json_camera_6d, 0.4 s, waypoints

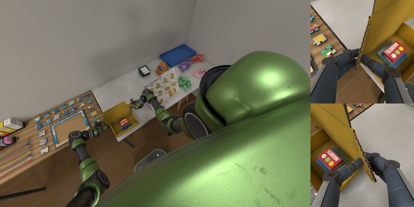R -228 30 975, -71 20 67, 15 -89 42, 0, tips 0 -5 143, 12 6 147, -12 13 145. L -435 173 893, 4 -28 96, 99 16 0, 0, tips 0 4 143, 12 -9 146, -12 -13 145. Base. Camera 1017, 0 -50 -86
{"right": {"position": [-0.228, 0.030, 0.975], "rotation": [-0.686, -0.403, -0.606, 0.149, -0.893, 0.425], "gripper": 0.000, "thumb": [0.000, -0.005, 0.143], "index": [0.012, 0.006, 0.147], "middle": [-0.012, 0.013, 0.145]}, "left": {"position": [-0.435, 0.173, 0.893], "rotation": [0.150, -0.946, -0.288, 0.988, 0.157, 0.001], "gripper": 0.000, "thumb": [0.000, 0.004, 0.143], "index": [0.012, -0.009, 0.146], "middle": [-0.012, -0.013, 0.145]}, "base": [0.000, 0.000, 0.000]}

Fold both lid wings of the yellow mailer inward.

{"right": {"position": [-0.228, 0.030, 0.975], "rotation": [-0.687, -0.401, -0.606, 0.149, -0.894, 0.423], "gripper": 0.006, "thumb": [0.000, -0.010, 0.144], "index": [0.012, 0.011, 0.147], "middle": [-0.012, 0.018, 0.146]}, "left": {"position": [-0.435, 0.173, 0.893], "rotation": [0.152, -0.946, -0.288, 0.987, 0.159, 0.001], "gripper": 0.000, "thumb": [0.000, -0.011, 0.136], "index": [0.012, 0.015, 0.132], "middle": [-0.012, -0.006, 0.142]}, "base": [0.000, 0.000, 0.000]}
